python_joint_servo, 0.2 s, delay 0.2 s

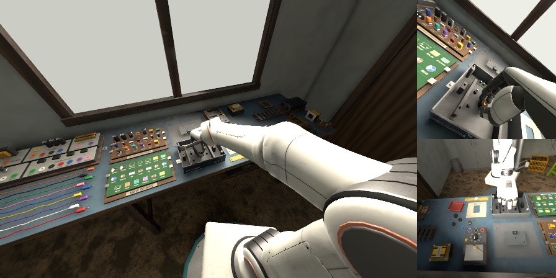R joints -28 -7 131 -10 22 1, 486 248 27, 1 0 -100, 90 44 1, 15, tips 20 45 176, 34 79 178, 9 84 179, -14 59 80, -31 60 73. Torso joints 338. Base. Head 4 45. Camera 22 163 606, 70 5 -71, 8 -100 0
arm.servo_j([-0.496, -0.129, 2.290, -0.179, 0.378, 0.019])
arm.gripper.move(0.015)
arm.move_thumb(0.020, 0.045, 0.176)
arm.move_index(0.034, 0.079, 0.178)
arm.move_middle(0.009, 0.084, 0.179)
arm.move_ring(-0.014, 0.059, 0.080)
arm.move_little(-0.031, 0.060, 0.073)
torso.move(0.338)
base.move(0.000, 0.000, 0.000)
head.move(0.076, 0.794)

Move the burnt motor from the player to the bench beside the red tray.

arm.servo_j([-0.489, -0.164, 2.254, -0.176, 0.463, -0.033])
arm.gripper.move(0.000)
arm.move_thumb(0.022, 0.050, 0.174)
arm.move_index(0.033, 0.075, 0.176)
arm.move_middle(0.009, 0.078, 0.176)
arm.move_ring(-0.015, 0.061, 0.079)
arm.move_little(-0.031, 0.060, 0.072)
head.move(0.077, 0.794)
